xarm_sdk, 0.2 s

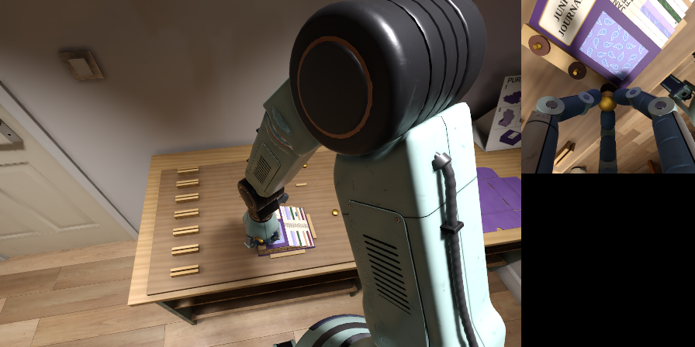R 329 155 100, 0 0 -100, -99 -14 0, 17, tips 0 -17 146, 14 7 147, -14 8 147. Base. Head -9 52. Camera 43 199 765, 61 -9 -78, -15 -99 0
arm.set_servo_cartesian([329.1, 154.8, 99.6, 179.9, -0.1, -81.9])
arm.set_gripper_position(100)
arm.move_thumb(0.0, -16.9, 146.5)
arm.move_index(14.1, 7.4, 146.6)
arm.move_middle(-14.1, 7.9, 146.7)
base.move(0.0, 0.0, 0.0)
head.move(-8.5, 51.6)

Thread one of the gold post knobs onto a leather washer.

arm.set_servo_cartesian([330.0, 154.2, 96.6, 180.0, -0.1, -81.8])
arm.set_gripper_position(13)
arm.move_thumb(0.0, -6.5, 141.9)
arm.move_index(1.8, -1.0, 139.6)
arm.move_middle(-2.9, 0.2, 140.7)
base.move(0.1, 0.0, 0.0)
